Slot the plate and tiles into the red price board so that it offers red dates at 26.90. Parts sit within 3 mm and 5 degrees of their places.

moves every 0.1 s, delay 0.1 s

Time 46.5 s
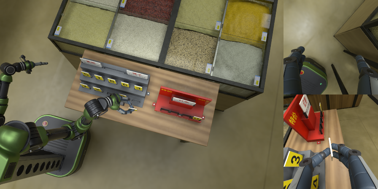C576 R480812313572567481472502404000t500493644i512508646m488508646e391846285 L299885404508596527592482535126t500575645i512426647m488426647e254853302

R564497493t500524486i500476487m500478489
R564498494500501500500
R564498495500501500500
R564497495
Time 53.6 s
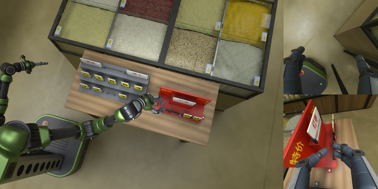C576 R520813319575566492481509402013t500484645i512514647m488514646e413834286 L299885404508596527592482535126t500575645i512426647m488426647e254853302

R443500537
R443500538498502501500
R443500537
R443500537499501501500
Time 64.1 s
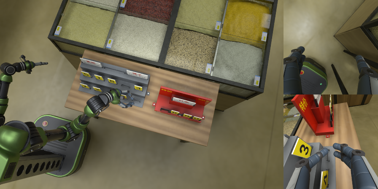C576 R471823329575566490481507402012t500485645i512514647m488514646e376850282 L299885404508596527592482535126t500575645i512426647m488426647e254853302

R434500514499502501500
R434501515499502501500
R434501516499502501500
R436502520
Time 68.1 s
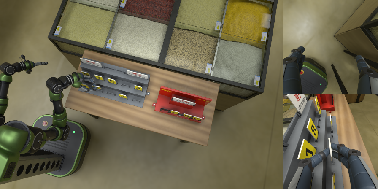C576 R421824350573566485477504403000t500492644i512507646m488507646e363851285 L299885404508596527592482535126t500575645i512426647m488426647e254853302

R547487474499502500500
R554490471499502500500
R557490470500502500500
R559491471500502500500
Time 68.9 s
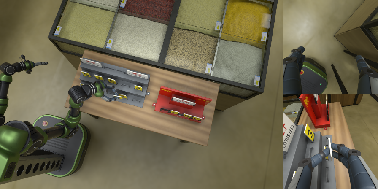C576 R458816332572567481472503404000t500492644i512507646m488507646e378849289 L299885404508596527592482535126t500575645i512426647m488426647e254853302

R563495480
R563496482500502499500
R563497484
R563498487500501500500
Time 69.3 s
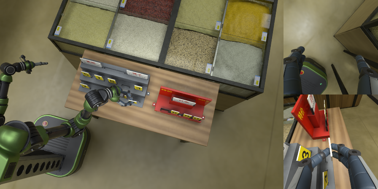C576 R480815325571567479470502405000t500492644i512507646m488507646e390845290 L299885404508596527592482535126t500575645i512426647m488426647e254853302

R564499488500501500500
R564499489
R563500490500501499500
R559502490500501499500
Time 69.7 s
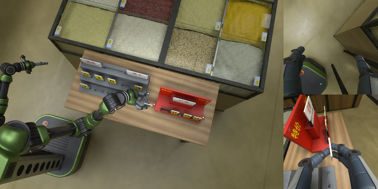C576 R506814319571567478468502405000t500492644i512507646m488507646e407837290 L299885404508596527592482535126t500575645i512426647m488426647e254853302

R552504491
R539506492
R526507494
R513505497
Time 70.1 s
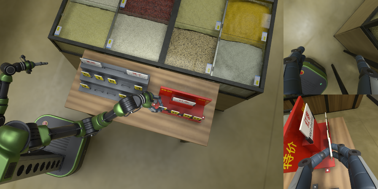C576 R524816316570567477467502405000t500492644i512507646m488507646e415832289 L299885404508596527592482535126t500575645i512426647m488426647e254853302

hold
hold
hold
hold
hold
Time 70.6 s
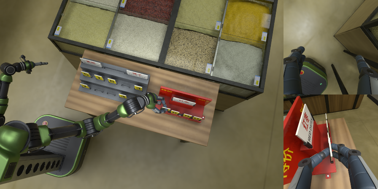C576 R526818316571567477468502405000t500492644i512507646m488507646e415832289 L299885404508596527592482535126t500575645i512426647m488426647e254853302

hold
R497498500
hold
hold
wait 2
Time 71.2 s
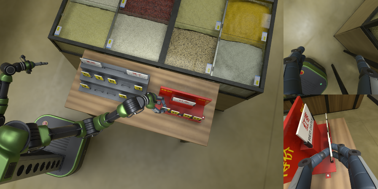C576 R526817316571567477468502405000t500492644i512507646m488507646e415832289 L299885404508596527592482535126t500575645i512426647m488426647e254853302

R499500499500501500500
R499501499
R499503499501501499500
R499504499501501499500
R499505499
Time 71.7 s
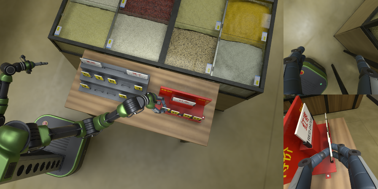C576 R526819316571566477467503406000t500492644i512507646m488507646e414833289 L299885404508596527592482535126t500575645i512426647m488426647e254853302

R499505499501499500500
R499506500502497500500t500523487m500479488
R499506499503495499500
R499505499503494498500
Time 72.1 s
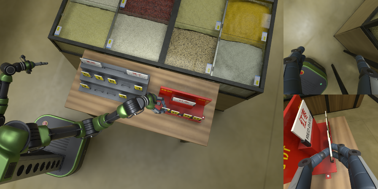C576 R526821316571567479468504405000t500492644i512507646m488507646e413833288 L299885404508596527592482535126t500575645i512426647m488426647e254853302

R499505500503493498500
R499505500504492498500
R499506500504492499500
R499506499504493499500
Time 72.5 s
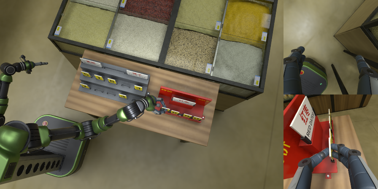C576 R526823316574566488477508403000t500492644i512507646m488507645e412835285 L299885404508596527592482535126t500575645i512426647m488426647e254853302

R499506500504493499500
R499506500503494499500
R499506500
R499505500
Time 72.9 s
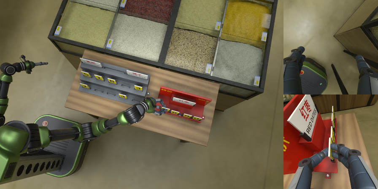C576 R526826316576565496484512402000t500492644i512506646m488507645e410837283 L299885404508596527592482535126t500575645i512426647m488426647e254853302

R499506500
R499506500
R499506500
R499506500
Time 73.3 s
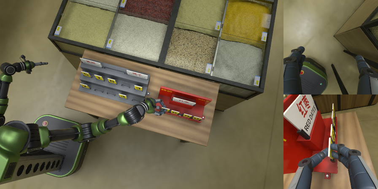C576 R526828316576565496485512402000t500492644i512506646m488507645e409838282 L299885404508596527592482535126t500575645i512426647m488426647e254853302

R499506500
R499505500
hold
hold
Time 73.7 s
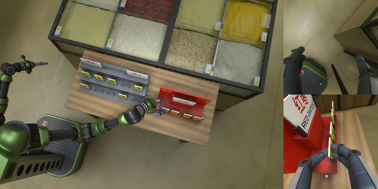C576 R526830316576565496485512402000t500492644i512506646m488507645e408838282 L299885404508596527592482535126t500575645i512426647m488426647e254853302

R499499500t500519490i500484492m500484492
R499498500t500507497i500494498m500494498
Rt500499500i500501500m500501500
R499496499t500498500i500502500m500502500
R497490499t500497500i500503500m500503500
R495482498t500497500i500504500m500504500
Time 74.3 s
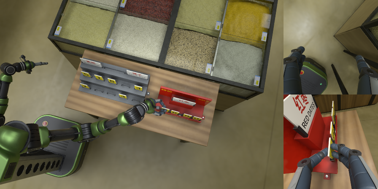C576 R526830316576565497485512402003t500489645i512508646m488509646e408838282 L299885404508596527592482535126t500575645i512426647m488426647e254853302

R493471496501500500500t500487500i500514500m500513500
R492462492503500500500t500481500i500520500m500519501
R495456482508501502500m500517501
R500454473513502504500t500491500i500511500
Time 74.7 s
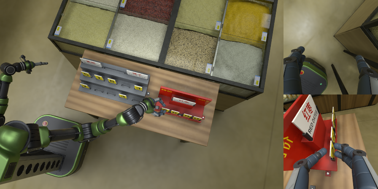C576 R524820315576565498485515402031t500474645i512523646m488523646e412836282 L299885404508596527592482535126t500575645i512426647m488426647e254853302

R504456465518503505500
R507458462519503505500
R506461463519503505500
R506465467517503504500t500499500m500501500
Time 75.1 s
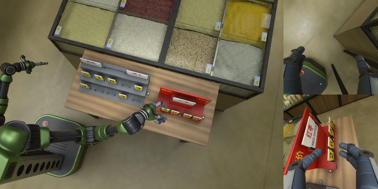C576 R525807305572569508481531407043t500469645i512530646m488529647e418832276 L299885404508596527592482535126t500575645i512426647m488426647e254853302

R504473475513502503500
R502481482509501502500
R501490490
hold
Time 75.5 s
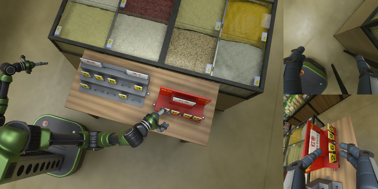C576 R527796295569569519477546414045t500468645i512530646m488530647e424827269 L299885404508596527592482535126t500575645i512426647m488426647e254853302

hold
hold
hold
hold
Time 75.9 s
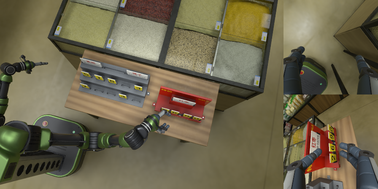C576 R527796295569569519477547415045t500468645i512530646m488530647e424827269 L299885404508596527592482535126t500575645i512426647m488426647e254853302

hold
hold
hold
R498498499
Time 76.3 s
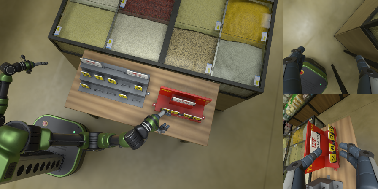C576 R527796295569569519477547415045t500468645i512530646m488530647e424827269 L299885404508596527592482535126t500575645i512426647m488426647e254853302

hold
hold
hold
hold
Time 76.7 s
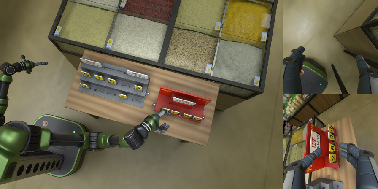C576 R527796295569569519477547415045t500468645i512530646m488530647e424827269 L299885404508596527592482535126t500575645i512426647m488426647e254853302

done
